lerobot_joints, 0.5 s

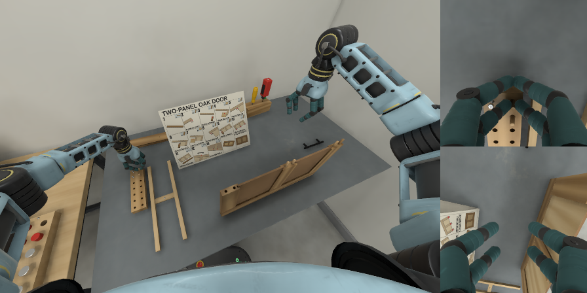R joints 82 52 -63 80 -99 109 -6, 534 -345 319, 0 0 -100, -86 -51 0, 36, tips 18 -26 132, 19 26 131, -19 26 131, -19 -26 131. L joints 68 44 -92 58 -95 67 -58, 552 354 39, 0 0 -100, 28 -96 0, 0, tips 18 6 130, 19 -7 130, -19 -10 131, -19 9 131. Torso joints 771. Base. Camera 130 -8 665, 62 -7 -78, -10 -99 0
{"right_j1.pos": 81.6, "right_j2.pos": 52.5, "right_j3.pos": -62.5, "right_j4.pos": 79.7, "right_j5.pos": -99.4, "right_j6.pos": 109.4, "right_j7.pos": -6.3, "right_grip.pos": 32, "right_thumb_x.pos": 18.4, "right_thumb_y.pos": -26.1, "right_thumb_z.pos": 131.5, "right_index_x.pos": 18.6, "right_index_y.pos": 26.1, "right_index_z.pos": 131.2, "right_middle_x.pos": -18.6, "right_middle_y.pos": 26.2, "right_middle_z.pos": 131.4, "right_ring_x.pos": -18.6, "right_ring_y.pos": -26.3, "right_ring_z.pos": 131.5, "left_j1.pos": 68.5, "left_j2.pos": 43.6, "left_j3.pos": -91.9, "left_j4.pos": 58.4, "left_j5.pos": -94.9, "left_j6.pos": 67.4, "left_j7.pos": -57.8, "left_grip.pos": 0, "left_thumb_x.pos": 18.3, "left_thumb_y.pos": 6.2, "left_thumb_z.pos": 130.4, "left_index_x.pos": 18.6, "left_index_y.pos": -6.9, "left_index_z.pos": 130.5, "left_middle_x.pos": -18.6, "left_middle_y.pos": -10.2, "left_middle_z.pos": 131.4, "left_ring_x.pos": -18.6, "left_ring_y.pos": 9.3, "left_ring_z.pos": 131.4, "t1.pos": 770.8, "forward.pos": 0.0, "left.pos": 0.0, "turn_left.pos": 0.0}

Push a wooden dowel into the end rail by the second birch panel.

{"right_j1.pos": 81.6, "right_j2.pos": 52.6, "right_j3.pos": -62.5, "right_j4.pos": 79.8, "right_j5.pos": -99.3, "right_j6.pos": 109.4, "right_j7.pos": -6.3, "right_grip.pos": 32, "right_thumb_x.pos": 18.4, "right_thumb_y.pos": -26.0, "right_thumb_z.pos": 131.5, "right_index_x.pos": 18.6, "right_index_y.pos": 26.1, "right_index_z.pos": 131.2, "right_middle_x.pos": -18.6, "right_middle_y.pos": 26.2, "right_middle_z.pos": 131.4, "right_ring_x.pos": -18.6, "right_ring_y.pos": -26.2, "right_ring_z.pos": 131.4, "left_j1.pos": 74.2, "left_j2.pos": 50.8, "left_j3.pos": -91.3, "left_j4.pos": 78.6, "left_j5.pos": -97.6, "left_j6.pos": 74.4, "left_j7.pos": -36.2, "left_grip.pos": 0, "left_thumb_x.pos": 18.3, "left_thumb_y.pos": 4.2, "left_thumb_z.pos": 129.6, "left_index_x.pos": 18.6, "left_index_y.pos": -3.4, "left_index_z.pos": 128.5, "left_middle_x.pos": -18.6, "left_middle_y.pos": -3.1, "left_middle_z.pos": 128.7, "left_ring_x.pos": -18.6, "left_ring_y.pos": 1.9, "left_ring_z.pos": 128.7, "t1.pos": 770.8, "forward.pos": 0.0, "left.pos": -0.2, "turn_left.pos": 0.0}
